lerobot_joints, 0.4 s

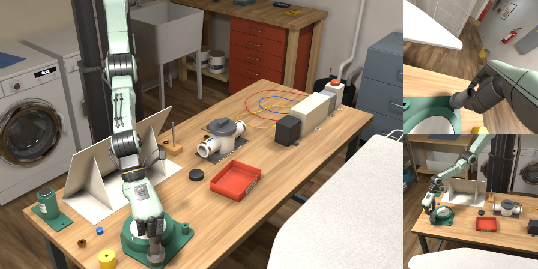R joints 21 45 39 11 -48 -19, 809 -226 978, 0 0 -100, 99 -12 0, 16, tips 19 32 149, 21 80 150, 8 54 78, -13 51 69. Torso joints 832. Base. Camera 1599 -528 1819, -73 43 -53, 51 86 -1
{"j1.pos": 20.9, "j2.pos": 44.6, "j3.pos": 38.7, "j4.pos": 11.5, "j5.pos": -47.6, "j6.pos": -19.1, "grip.pos": 14, "thumb_x.pos": 19.5, "thumb_y.pos": 32.1, "thumb_z.pos": 149.0, "index_x.pos": 20.7, "index_y.pos": 80.1, "index_z.pos": 150.0, "middle_x.pos": 8.4, "middle_y.pos": 53.8, "middle_z.pos": 78.0, "ring_x.pos": -13.4, "ring_y.pos": 51.2, "ring_z.pos": 68.9, "t1.pos": 831.9, "forward.pos": 0.0, "left.pos": 0.0, "turn_left.pos": 0.0}

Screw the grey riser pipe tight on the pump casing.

{"j1.pos": 20.9, "j2.pos": 44.6, "j3.pos": 38.7, "j4.pos": 11.4, "j5.pos": -47.6, "j6.pos": -19.0, "grip.pos": 6, "thumb_x.pos": -1.0, "thumb_y.pos": 39.1, "thumb_z.pos": 149.0, "index_x.pos": 39.6, "index_y.pos": 73.8, "index_z.pos": 150.0, "middle_x.pos": 8.4, "middle_y.pos": 53.8, "middle_z.pos": 81.8, "ring_x.pos": -13.3, "ring_y.pos": 50.9, "ring_z.pos": 72.4, "t1.pos": 832.0, "forward.pos": -0.1, "left.pos": 0.0, "turn_left.pos": 0.0}
